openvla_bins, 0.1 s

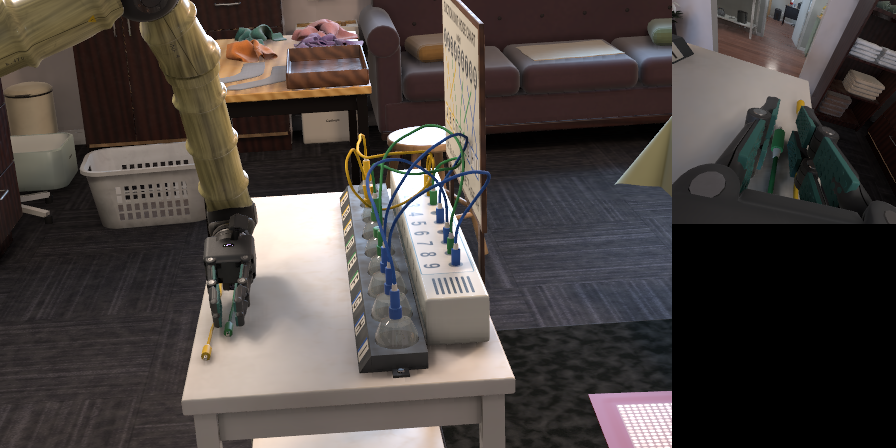R -167 129 1703, 4 62 -79, -100 6 -1, 22. Base. Camera 1515, -6 -94 -33

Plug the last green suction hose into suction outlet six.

128 130 129 128 128 128 49 128 128 128
